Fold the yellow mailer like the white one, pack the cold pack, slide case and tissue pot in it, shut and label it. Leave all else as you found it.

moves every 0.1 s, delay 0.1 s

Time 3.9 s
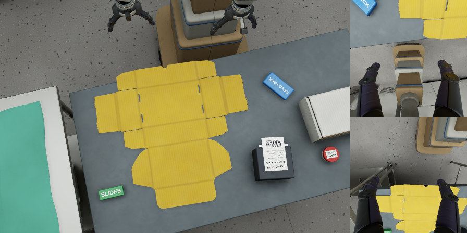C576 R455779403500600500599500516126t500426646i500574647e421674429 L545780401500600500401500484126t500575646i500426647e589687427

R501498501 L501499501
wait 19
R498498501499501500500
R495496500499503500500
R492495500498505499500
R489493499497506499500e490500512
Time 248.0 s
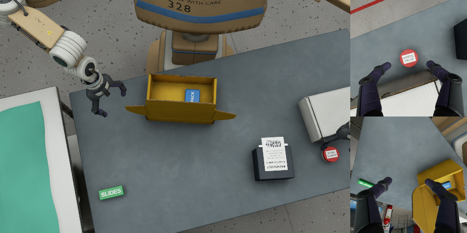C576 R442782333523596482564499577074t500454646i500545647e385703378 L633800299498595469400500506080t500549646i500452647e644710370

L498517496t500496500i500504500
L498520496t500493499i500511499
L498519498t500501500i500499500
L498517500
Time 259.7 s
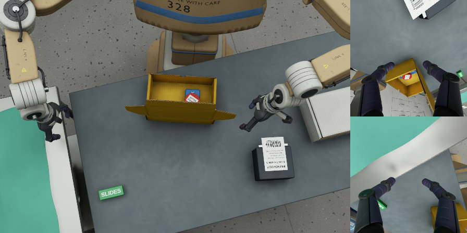C576 R398789315505600498533501594060t500462646i500538646e393703369 L553781322472596500462489408063t500541646i500460647e619700349

R480502493501495504500e517505484 L490502493510475501500
R487501496501497503500 L494501495506482500500
R494499499 L498500498503490500500
R499498501
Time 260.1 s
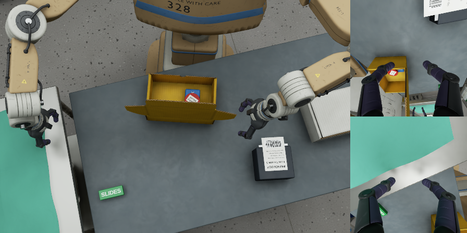C576 R390790312501600501527499596060t500462646i500538646e399704364 L548782318472596502495501400063t500541646i500460647e613703346

hold
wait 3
R502498502
R503498502
hold
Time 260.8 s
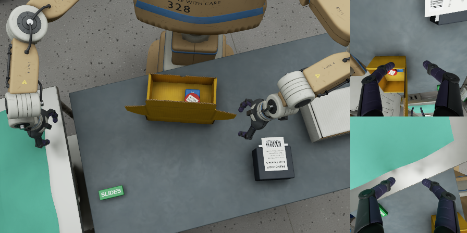C576 R389790311500600500527500596060t500462646i500538646e399704363 L548782318471596502496501400063t500541646i500460647e613703346

hold
hold
B500499503
B500496513
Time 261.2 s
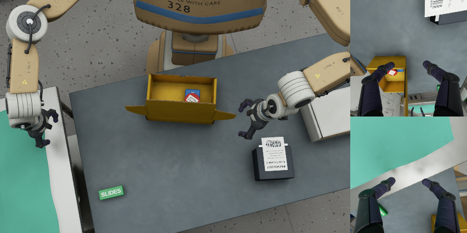C576 R390790311500600500527500596060t500462646i500538646e399704363 L549782318471596502496501400063t500541646i500460647e613703346

B500492528
B500488542
B500486553
B501483562
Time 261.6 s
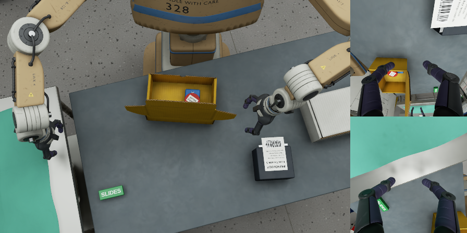C576 R397790300500600500518500598060t500462646i500538646e401704355 L554782322471596500505501400063t500541646i500460647e616703354

B501481568
B501480571
B501479574
B501480571
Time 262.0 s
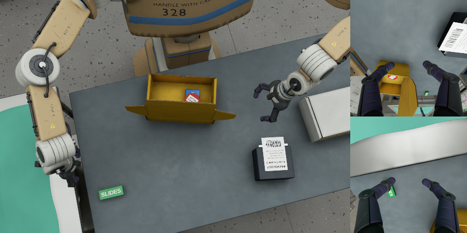C576 R417790278500600501497499600060t500462646i500538646e409704334 L566782333472596494526501403063t500541646i500460647e619703375

B501483563
B501485555
B500488543
B500492529
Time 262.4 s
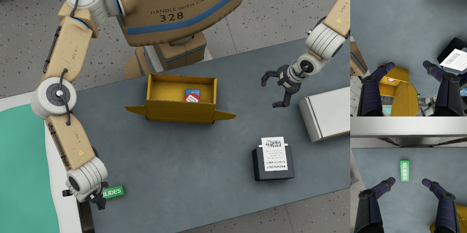C576 R438790262500600501478499598060t500462646i500538646e422704312 L574782344474596488544501410063t500541646i500460647e618703399

R500498503499500500500 B500496515
hold
hold
R496508504500501500500 B500500500
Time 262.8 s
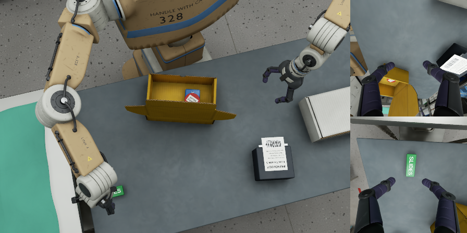C576 R441790260500600500475500597060t500462646i500538646e423704310 L575782346474596488546501411063t500541646i500460647e617703402

R491518506
R489522506500501500500
R490519506500502500500
R494511504
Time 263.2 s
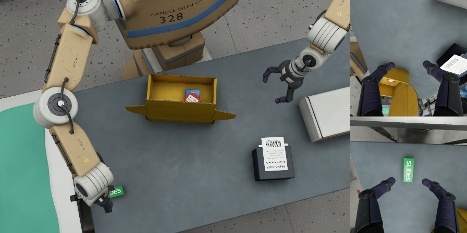C576 R438798262500600500477500597060t500462646i500538646e420707310 L575782346474596488546501411063t500541646i500460647e617703402

hold
hold
hold
R501504502t500502500i500497500
R502511502t500510499i500486499
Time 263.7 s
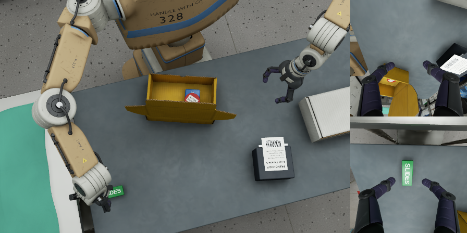C576 R437800262500600500478500597060t500462646i500538646e419709310 L575782346474596488546501411063t500541646i500460647e617703402

R503518501t500503500i500496500
R502521501t500511498i500484497e509523497
R502521501t500498501i500503501e508522498
R500518502e508515500
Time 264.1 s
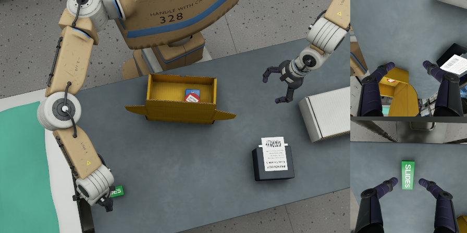C576 R438807262500600500478500597045t500468645i500530646e421715309 L575782346474596488546501411063t500541646i500460647e617703402

R500511502e507510500
R500507502t500498500e506507501
R500504503e505506501
hold
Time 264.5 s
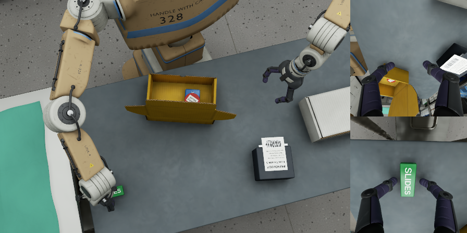C576 R438814262500600501478499597050t500466646i500533647e422720309 L575782346474596488546501411063t500541646i500460647e617703402

hold
hold
Rt500505500i500495500
hold
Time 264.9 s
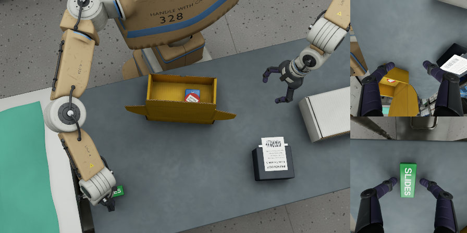C576 R438814262500600500478500597050t500466646i500533647e422720309 L575782346474596488546501411063t500541646i500460647e617703402

Rt500505500i500495500
Rt500505500i500495500
Rt500505500i500495500
Rt500505500i500495500
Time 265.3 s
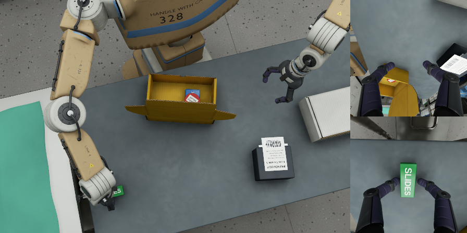C576 R438814262500600500478500597038t500473646i500527647e422720309 L575782346474596488546501411063t500541646i500460647e617703402

Rt500505500i500495500
Rt500505500i500495500
Rt500502499i500496499
Rt500506498i500489497
Rt500510496i500483494
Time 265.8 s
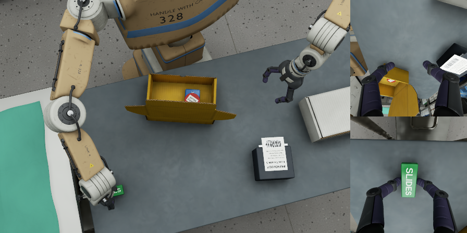C576 R438814262500600500478500597031t500476646i500524647e422720309 L575782346474596488546501411063t500541646i500460647e617703402

hold
Rt500512496i500483494
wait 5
R500496502
R500488502
R500481502
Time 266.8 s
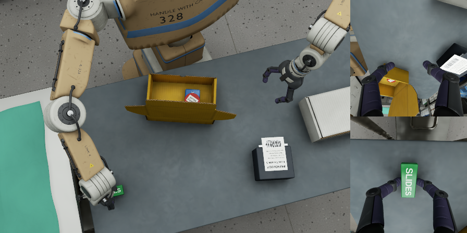C576 R438814262500600500478500597029t500477646i500522646e422720309 L575782346474596488546501411063t500541646i500460647e617703402

R500479502
R500480502
R501487503
hold
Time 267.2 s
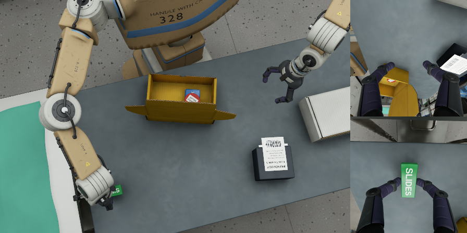C576 R438807262500600500478500597029t500477646i500522646e420715309 L575782346474596488546501411063t500541646i500460647e617703402

hold
hold
R503488505
R507478509
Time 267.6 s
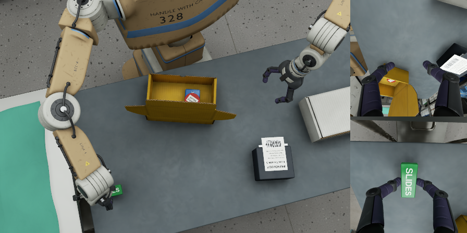C576 R438805262500600500478500597029t500477646i500522646e420714309 L575782346474596488546501411063t500541646i500460647e617703402

R515469515
R523465521
R529466527e498476504
R531471529e504478503
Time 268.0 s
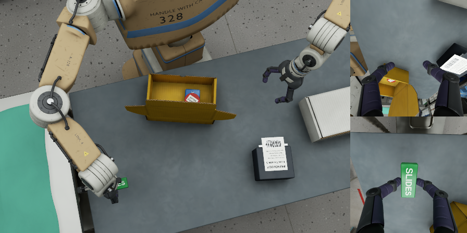C576 R445793268500600500478500597029t500477646i500522646e417707311 L575782346474596488546501411063t500541646i500460647e617703402

R527477526e507482502
R520484519e509486501
R511491511e506491501
hold
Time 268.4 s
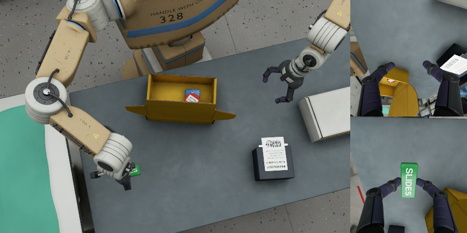C576 R455785277500600500478500597029t500477646i500522646e417699312 L575782346474596488546501411063t500541646i500460647e617703402

hold
hold
hold
B500500499
B497504492
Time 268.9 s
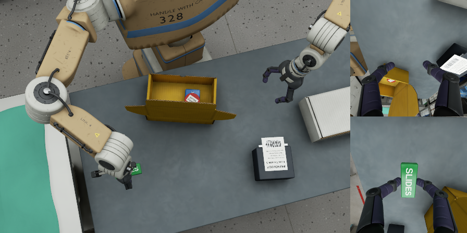C576 R456784277500600500478500597029t500477646i500522646e418698312 L575782346474596488546501411063t500541646i500460647e617703402

B492511480
B487519465
B483526452
B480532442
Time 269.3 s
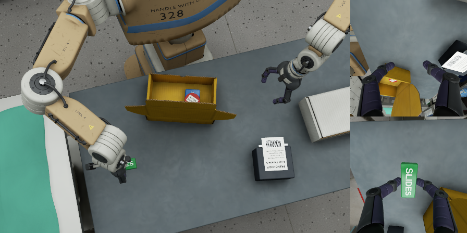C576 R448784287500600500485500599029t500477646i500522646e412698328 L573782346473596490539501408063t500541646i500460647e620703398

B477537433
B476539428
B475540426
B475540427
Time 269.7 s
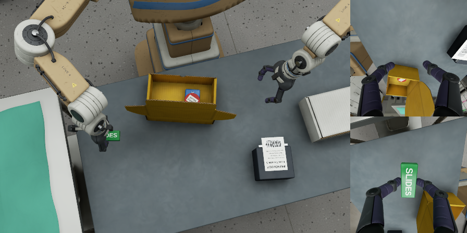C576 R436784310500600500502500600029t500477646i500522646e407698353 L568782347472596494523501403063t500541646i500460647e623703391

B477536434
B480532442
B483527451
B487519464
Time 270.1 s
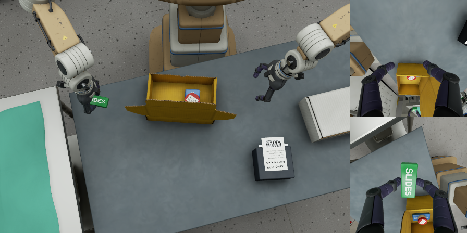C576 R425784340500600500523500597029t500477646i500522646e406698387 L563782349471596500503501400063t500541646i500460647e625703381

B493510480
hold
hold
hold
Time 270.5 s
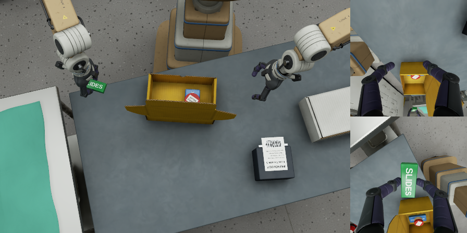C576 R423784350500600500529500596029t500477646i500522646e408698399 L561782350471596502496501400063t500541646i500460647e625703377

hold
hold
hold
hold
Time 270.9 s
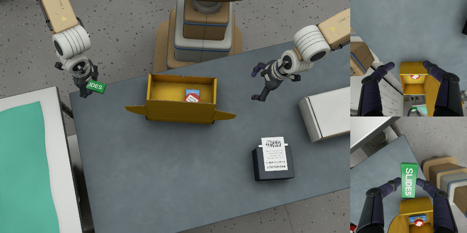C576 R423784350500600500529500596029t500477646i500522646e407698399 L561782350471596502496501400063t500541646i500460647e625703377

R513496500500499500500
R528493500500497500500
R545490499500495500500e523489485
R557488497500494500500e532486481
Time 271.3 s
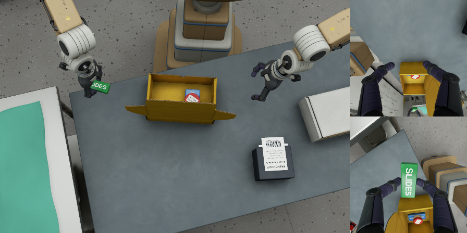C576 R429783350500600500527500596029t500477646i500522646e410697398 L561782349471596502496501400063t500541646i500460647e625703377

R564489497500494500500e537489479
R565494497500493500500
R563503497500493500500
R562513497500494499500
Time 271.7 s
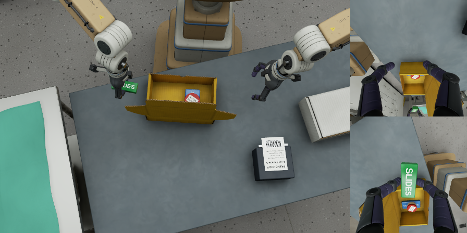C576 R455780348499600500518500598029t500477646i500522646e424693390 L561782349471596502496501400063t500541646i500460647e625703377

R560520498500494499500
R558524498500494499500
R545529498499495500500
R533536499499496499500
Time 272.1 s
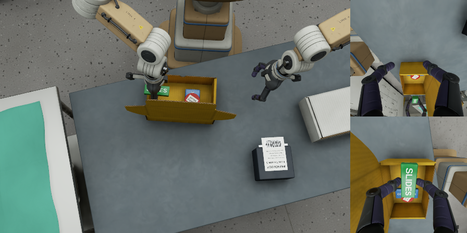C576 R481788346500600501509499600029t500477646i500522646e444699381 L561782349471596502496501400063t500541646i500460647e625703377

R517541500
R504540501
R499533501
R498524501
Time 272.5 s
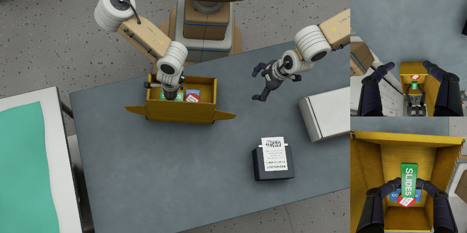C576 R490805346500600501505499600029t500477646i500522646e454710378 L561782349471596502496501400063t500541646i500460647e625703377

R499515501
R499508501
R499503501
hold
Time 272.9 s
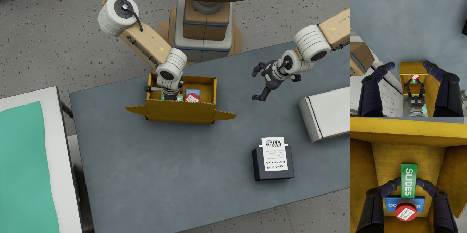C576 R490813346500600500505500600029t500477646i500522646e455716378 L561782349471596502496501400063t500541646i500460647e625703377

hold
R499498502
hold
Rt500508498i500487496
Rt500503499i500496499
Rt500499500i500501500
Rt500497500i500503500
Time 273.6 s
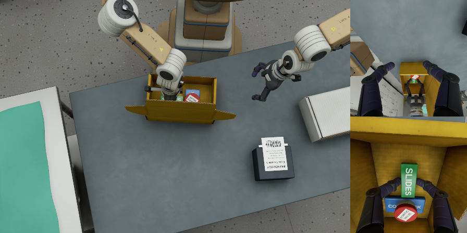C576 R490813346500600500505500600030t500477646i500523647e455716378 L561782349471596502496501400063t500541646i500460647e625703377

Rt500495500i500505500
Rt500493500i500506500
Rt500496500
hold
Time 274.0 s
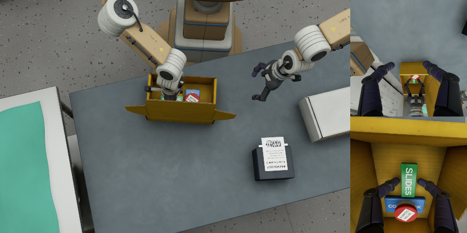C576 R490813346500600500505500600041t500470646i500528647e455716378 L561782349471596502496501400063t500541646i500460647e625703377

Ri500501500
R499497501
R499494501
R499483502
R500472502
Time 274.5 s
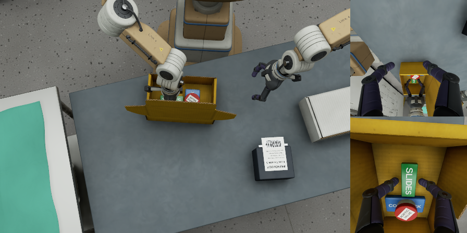C576 R490813346500600500505500600044t500470646i500530647e454716378 L561782349471596502496501400063t500541646i500460647e625703377

R500459502
R500450501
R499454502
R499466502
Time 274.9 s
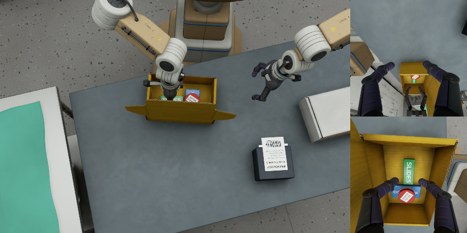C576 R490796346501600499505501600044t500470646i500530647e452705379 L561782349471596502496501400063t500541646i500460647e625703377

R499481501
hold
hold
hold
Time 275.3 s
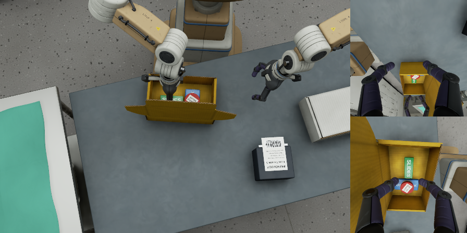C576 R490787346500600500506500600044t500470646i500530647e451699380 L561782349471596502496501400063t500541646i500460647e625703377

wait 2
R498499502
hold
R498499502
hold
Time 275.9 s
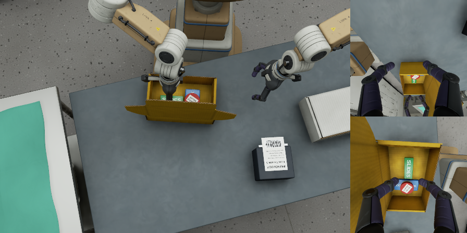C576 R490787346500600500505500600044t500470646i500530647e451700380 L561782349471596502496501400063t500541646i500460647e625703377

hold
R496499502500500499500t500495500i500505500 L495492497499498506500t500495500i500505500
R492500503500500498500t500483500i500516500 L490484492498496512500t500498500i500502500
R487500505500500496500t500481500i500518500 L484476487498495519500t500493499i500511498
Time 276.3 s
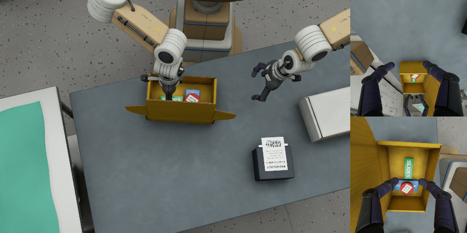C576 R489787346501600500506500600045t500469646i500531647e450700380 L560781349468595501497500400062t500540646i500461647e627703378

R482501506499500495500t500486500 L479469482497493525500t500496500i500504500
R480501507499500495500 L476465479497492529500t500495500i500505500
R481501507500500494500 L476465479497493529500t500496501i500504501
R480501506500500494500 L476465478498493530500t500496500
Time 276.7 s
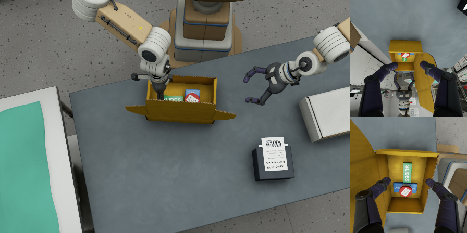C576 R483788348507600499506501600080t500451646i500547647e439700382 L551769341438579494507498400049t500534646i500468646e636709382

R480501506500500494500i500501500 L475465478498493531500t500496499i500506499
R480501506500500494500 L475465478498493531500t500486497i500519495
R482501506500500495500 L477467480499494529500t500496500i500506499
R485500505500500496500 L481474484499496524500t500501501i500497501
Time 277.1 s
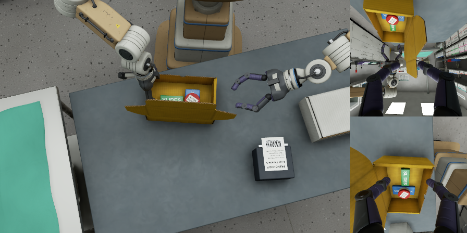C576 R475789350516599499506500600081t500451646i500548647e425703386 L540754331412545485517500401035t500527645i500475645e640720385

R489500504500500497500 L486482489499497517500
L492490495500498509500t500504501
R498499502 L498495499500499504500
L500498501
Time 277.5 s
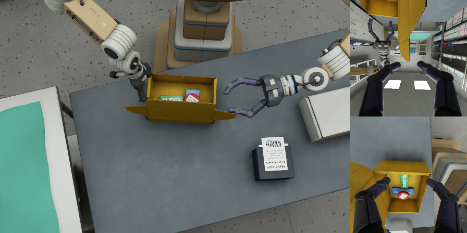C576 R470790351521598499505500600081t500451646i500549647e419704389 L534745325404522480521504402037t500528646i500474646e638727384

hold
hold
hold
L499499502
R501498500
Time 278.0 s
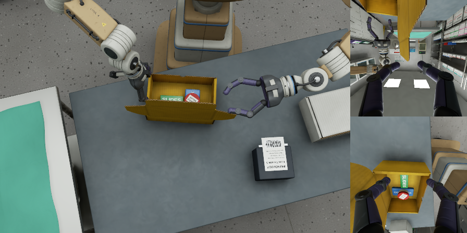C576 R470790351521598499505500600081t500451646i500549647e419704389 L534745325404521480521504402039t500528646i500473646e638728384

L499499502
hold
hold
R499505502
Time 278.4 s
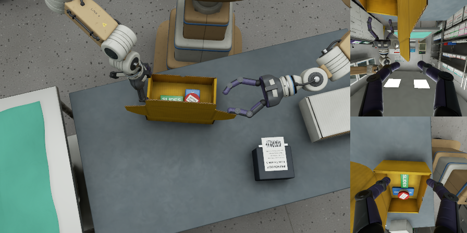C576 R470789351521598499505500600081t500451646i500549647e420704389 L534745325404521480521504402039t500528646i500473646e638728384

R499512502
R499514501 L499498501
R500512501
R500509501
